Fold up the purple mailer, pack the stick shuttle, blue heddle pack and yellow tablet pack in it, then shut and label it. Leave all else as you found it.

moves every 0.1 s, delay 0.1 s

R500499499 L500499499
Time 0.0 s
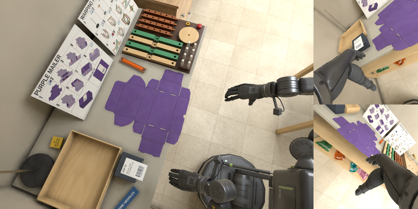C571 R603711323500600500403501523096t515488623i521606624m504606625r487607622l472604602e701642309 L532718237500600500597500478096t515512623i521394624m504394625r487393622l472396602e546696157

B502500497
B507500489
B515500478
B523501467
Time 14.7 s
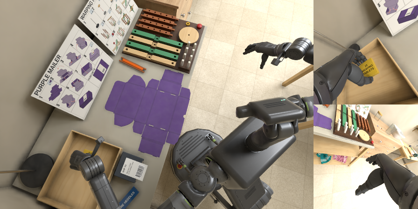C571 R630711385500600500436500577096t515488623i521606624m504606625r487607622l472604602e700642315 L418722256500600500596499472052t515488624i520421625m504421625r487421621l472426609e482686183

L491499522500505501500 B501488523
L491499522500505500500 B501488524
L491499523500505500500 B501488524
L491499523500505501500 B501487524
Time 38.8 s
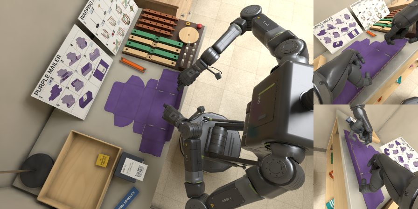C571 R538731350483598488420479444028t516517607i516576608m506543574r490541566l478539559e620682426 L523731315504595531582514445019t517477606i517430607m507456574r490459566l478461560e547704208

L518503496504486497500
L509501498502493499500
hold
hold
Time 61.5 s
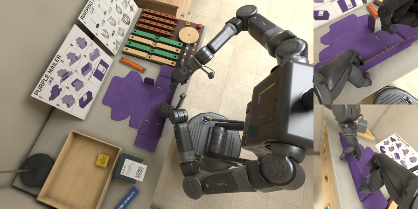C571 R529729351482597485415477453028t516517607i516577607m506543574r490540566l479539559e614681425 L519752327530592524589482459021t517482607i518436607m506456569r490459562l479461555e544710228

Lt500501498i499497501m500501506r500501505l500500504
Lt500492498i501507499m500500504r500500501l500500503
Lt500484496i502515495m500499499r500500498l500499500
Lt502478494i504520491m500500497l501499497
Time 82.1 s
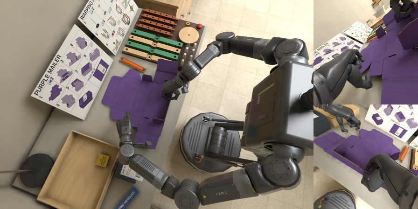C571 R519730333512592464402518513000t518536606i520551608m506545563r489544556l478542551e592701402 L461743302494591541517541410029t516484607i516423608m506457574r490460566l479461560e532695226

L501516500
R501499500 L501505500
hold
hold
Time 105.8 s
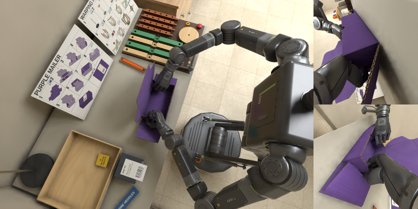C571 R507746359466594505474496404000t518550617i521562624m504559622r488561622l472563609e596692412 L486742310411540522476501403000t517462605i519449608m507455562r490457556l478458551e555710207

R498504506t500515493i499477492m501493499r500496500l501497500
Rt500515492
hold
Rt500517491i501476490m500491497r500498500l500497500
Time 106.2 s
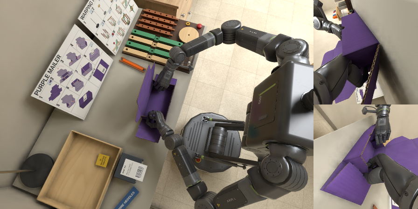C571 R507746359466594505474496404000t518550618i518561625m504558624r488557622l473559609e596692412 L486742310411540522476501403000t517462605i519449608m507455562r490457556l478458551e554710207

hold
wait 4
Rt499517491
hold
hold
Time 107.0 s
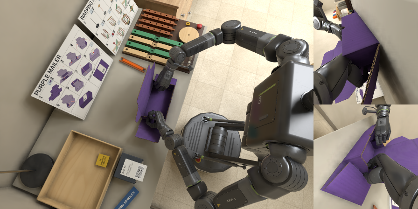C571 R507746359466594505474496403000t518550618i518561625m504558624r488556622l473556609e596692412 L486742310411540522476501403000t517462605i519449608m507455562r490457556l478458551e554710207

Rt499511495i501485495m501495498
Rt500502499i500497499m500499499
Rt500499500i500501500m500501500r500501500l500501500
Rt500498500i500501500m500501500r500502500l500502500
Rt499496501i500500499m500501500r500502500l500503500
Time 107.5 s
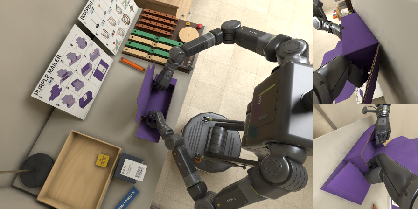C571 R507746360466594505474496404000t519551617i518564626m504561625r488557622l473557609e596692412 L486742310411540522476501403000t517462605i519449608m507455562r490457556l478458551e555710207

Rt499495501i500500499m500501499r500503500l500503500
Rt497482505i501506500m500507500r500509500l499510500
Rt496469507i501511500m500513500r500514500l500511500
Rt495462508i503510500m500510501r500512500l500510500
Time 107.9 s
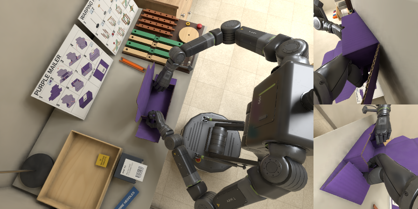C571 R506747359466594505474496404007t518547618i518571625m504568625r488566622l472567609e595692412 L486742310411540522476501403000t517462605i519449608m507455562r490457556l478458551e555710207

Rt495459506i502503500m500505501l500508500
Rt495459504i502498500l500505500
Rt497461502m500499500
R500500509t497462501
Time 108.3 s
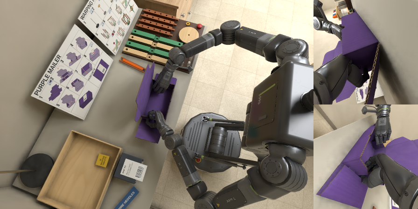C571 R506747358466594505474496404029t516528622i521573625m504573625r488573622l472574609e595692412 L486741311411540522476501403000t516462605i519448608m507455563r490457556l478458551e555711208

R500490509t497465500i500499500
R501481509
R501478510
R501478510499500499500t499463496i500511500m500511500r500511500l501508500
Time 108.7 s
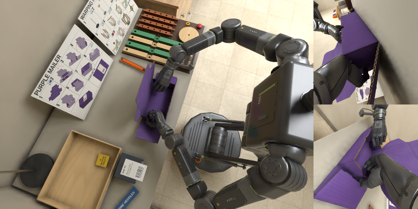C571 R507739359466594506474496404043t514514624i521572625m504572625r488573622l472574609e595689414 L486741311411540522476501403000t516462605i519448608m507455563r490457556l478458551e555711208

R502477510496500497500t500463494i500516500m500516500r500514500l501514500
R502475510493500495500t502467492i500519500m500519500r500516500l500516499e502488508
R502470506491499495500t502499501i500516500m500518500r500517499l500514497
R503471509490499495500t501513505i500511500r500513499l500510496
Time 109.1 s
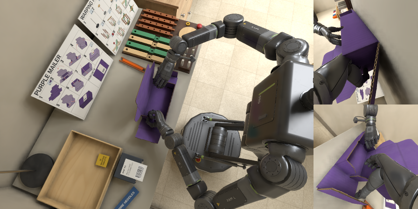C571 R508728362471596497473489404096t515478619i521594626m504594626r488592622l472593608e596684417 L486741311411540522476501403000t516462605i519449608m507455563r490457556l478458551e555711208

R504473515489499496500t500516506l500507497
R505476520488499496500r500503500
R505478523487498496500t500504501
R504482519488498497500
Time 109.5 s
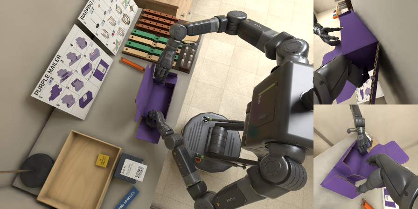C571 R511717370477595480474474407091t515494624i521599626m504600625r488600622l472599605e599683419 L486741311411540522476501403000t517462605i519449608m507455563r490457556l478458551e555711208

R502491510
hold
hold
hold
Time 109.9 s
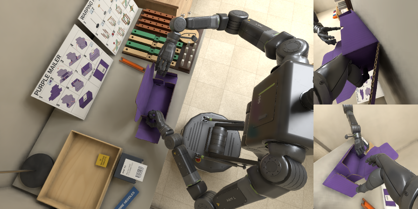C571 R512715372478594474475469408090t515494624i521599626m504600625r488600622l472600605e600683419 L486741311411540522476501403000t517462605i519448608m507455563r490457556l478458551e555711207

hold
R499499499
R499499498
hold
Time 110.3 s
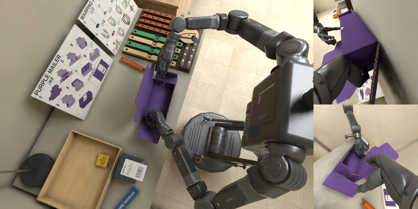C571 R512715372478594474475469408090t515494624i521599626m504600625r488600622l472600605e600683419 L486741311411540522476501403000t517462605i519449608m507455563r490457556l478458551e555711207

hold
hold
R498509499496499499500t500495499i500505499m500505500r500505500l500503498
R497517499492498498500t500493499i500507499m500507500r500506500l500505497
R497521500491498497500r500505500
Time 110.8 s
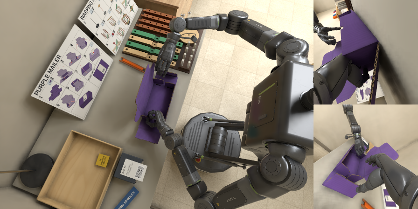C571 R512717372479593470475466409096t515491624i521602625m504602626r488603622l473600605e599685418 L486741311411540522476501403000t517462605i519449608m507455563r490457556l478458551e555711207

R497521500492499497500l499504498
R498524499494499498500r500501500
R499527499496499499500e496510492
R499528499
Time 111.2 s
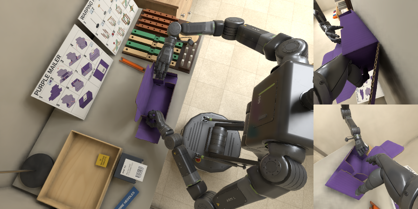C571 R511727371483590460476457413096t515488623i521604625m503606625r488607622l472604602e597691414 L486741311411540522476501403000t517462605i519449608m507455563r490457556l478458551e555711207

R498529500498500499500
R498529500498499499500
R499527498497499499500t500503501i500499500m501497500r500497500l500498501
R498515493496500501500t500504501i500498501m501499500
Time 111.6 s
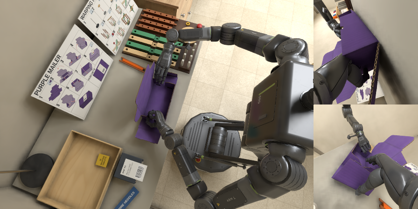C571 R511739371484589456477454415096t515488623i521604625m504606625r488607622l472604602e595696409 L486741311411540522476501403000t517462605i519449608m507455563r490457556l478458551e555711207

R496504489495500502500t500512503i500495501m500497500
R495498486494500502500t500504501i500501500r500498500l500499501
R495497485493500501500t500502501i500501500m500498500r500497500l500501500
R496494488493500502500t500502501i500501500m500501500r500495500l500498501
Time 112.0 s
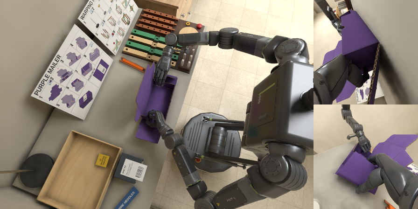C571 R510741367482584449477446419096t514489623i521601626m504603625r488603622l472602604e594699406 L485741311411540522476500403000t516462605i519449608m507455563r490457556l478458551e555710207

R498492492493500503500t501513503i500496501m500499500r500495500l500495502
R499491495493500503500m500498500
R499490496493501503500t501512502i500496500
R498490496495501502500t500509501i500497500m500498500r500499500
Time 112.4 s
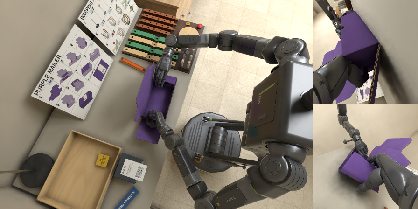C571 R509738365479578441479438425088t515497625i521597627m504602625r488598622l473595607e595701405 L485741311411540522476500403000t517462605i519449608m507455563r490457556l478458551e555711207

R499491495496501502500t500509501i500497500m500497500r500498500l500502499e504500502
R499491495497501503500t500509501i500497500m500497500r500498500
R499493497497502503500t500509500i500496500m500497500r500498500l500501499
R498494496498502502500t501509500i500496500m500497500r500498500
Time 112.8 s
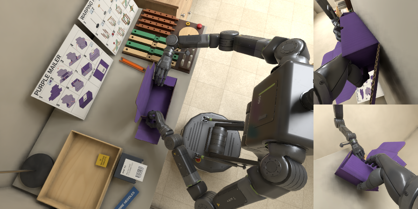C571 R509734363475574437481433428077t515504626i521593627m504599625r488596622l473594608e597701406 L485741310411540522476501403000t517462605i519449608m507455563r490457556l478458551e555710207

R498495495500502502500t501510500i500496500m500497500r500498500l499501500
R498496494501502503500t501511499i500495500m500496500r500497500l499501500
R499497495501503503500t501512499i500495500m500495500r500497500l499500500
R499498495503503502500t501513499i500494500m500494500r500496500l500498501
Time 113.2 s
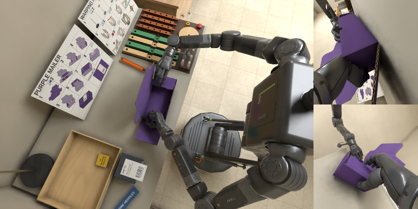C571 R508732362470573438481432429064t515511625i521587627m504594625r488593622l473593608e599702406 L485741310411539523476501403000t517463605i519449608m507455563r490457556l478458551e555710207

R499500495505503502500t501514498i500492499m500493500r500493500l500495501
R498500495506503502500i500492499m500492500r500491500l500493501
R499500495506503501500t501507499i500494499m500492500r500489500l500490500
R499500495509503501500t500491500i500503500r500496500l500498500
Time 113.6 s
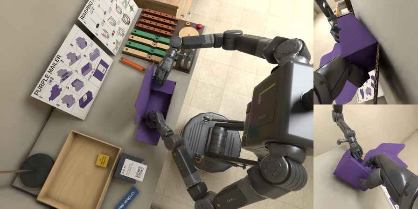C571 R508732360465576446479437425045t515521624i521578626m504585625r488584622l473585609e602701408 L485741310411539523476501403000t517463605i519449608m507455563r490457556l478458551e555710207

R499502495512502501500t500488500i500504500l500501500
R498501495513502501500t500489500l500502500
R498502496513503500500t500496500i500500499m500499500l500499500
R499502496515502500500t500501500i500499500e498484510
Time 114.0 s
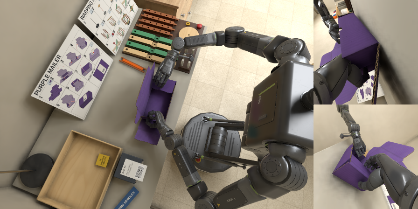C571 R508733359462584461477451416059t515507624i521581626m504582625r488581622l473584609e603698412 L485742310411539522476500403000t517463605i519449608m507455563r490457556l478458551e555711207

R499503497516502500500t500509500i500496500m500498500r500495500l500496500e496482511
R499503497517502500500t500511500i500497500l500494500
R499503498516501500500
R499501498510500500500t500511500i500496500m500499500r500498500
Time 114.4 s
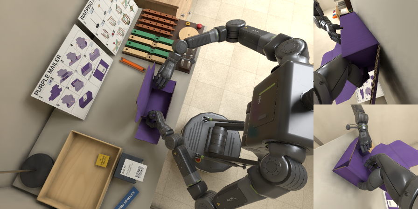C571 R508734359461591483475472408056t515509625i521581625m504580625r488577622l473579609e601691416 L485742311411540522477500403000t517462605i519449608m507454563r490457556l478458551e555711208

Rt500511499i500494500m500498499r500498500l500499500
Rt500512499i500493500
Rt500513498i500492499m500498499l500499500
Rt500515498i500491499m500498500r500498500l500498500
